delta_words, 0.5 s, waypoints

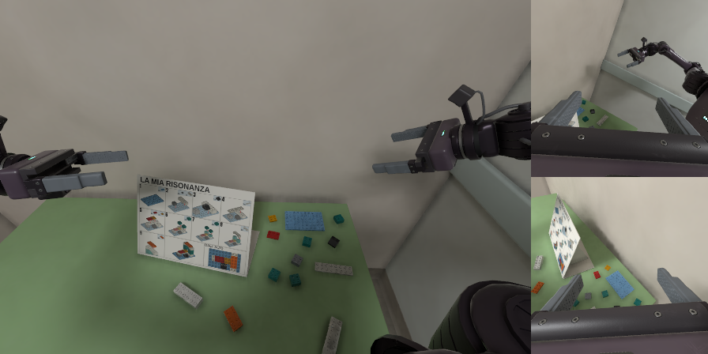R 282 290 426, -58 57 59, 60 -18 78, 110. L -277 245 316, 97 7 25, 26 -30 -92, 110. Base. Head -26 40. Camera 762, 0 65 76, 100 0 0

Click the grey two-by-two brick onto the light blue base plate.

R left 2 up 2 near 2 tipaway 0 L left 2 near 2 tipaway 0 B514458518
